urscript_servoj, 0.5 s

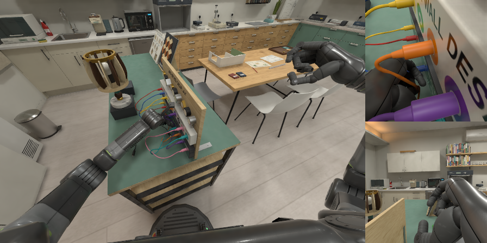R joints 18 50 36 118 100 -69 21, 387 -333 451, 38 79 -48, 79 -1 62, 15, tips 17 26 107, 17 68 108, 6 44 74, -10 40 66, -22 39 60. L joints 44 17 -53 87 22 -66 84, 568 6 58, 10 -52 -85, -94 -33 10, 10, tips 17 -29 107, 17 -65 108, 7 -43 74, -10 -40 66, -22 -39 60. Torso joints 373. Base. Head -6 47. Camera 72 -10 604, 68 -7 -73, -10 -100 0
servoj([0.3169, 0.8779, 0.6353, 2.0548, 1.7537, -1.2007, 0.3743]) # right
rq_move(214) # right
set_thumb([0.017, 0.026, 0.107]) # right
set_index([0.017, 0.068, 0.108]) # right
set_middle([0.006, 0.044, 0.074]) # right
set_ring([-0.010, 0.040, 0.066]) # right
set_little([-0.022, 0.039, 0.060]) # right
servoj([0.7763, 0.2970, -0.9206, 1.5163, 0.3809, -1.1563, 1.4581]) # left
rq_move(227) # left
set_thumb([0.017, -0.029, 0.107]) # left
set_index([0.017, -0.065, 0.108]) # left
set_middle([0.007, -0.043, 0.074]) # left
set_ring([-0.010, -0.040, 0.066]) # left
set_little([-0.022, -0.039, 0.060]) # left
set_torso([0.373])
set_base([0.000, 0.000, 0.0000])
set_head([-0.0981, 0.8205])

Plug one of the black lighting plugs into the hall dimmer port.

servoj([0.3176, 0.8784, 0.6334, 2.0550, 1.7529, -1.1996, 0.3749]) # right
set_index([0.017, 0.069, 0.107]) # right
set_middle([0.006, 0.044, 0.073]) # right
set_little([-0.021, 0.039, 0.060]) # right
servoj([0.7704, 0.3200, -0.9168, 1.5119, 0.4133, -1.1239, 1.4186]) # left
rq_move(228) # left
set_thumb([0.017, -0.028, 0.106]) # left
set_index([0.017, -0.065, 0.107]) # left
set_middle([0.006, -0.044, 0.073]) # left
set_ring([-0.010, -0.040, 0.065]) # left
set_little([-0.021, -0.039, 0.060]) # left
set_base([0.000, 0.000, -0.0002])
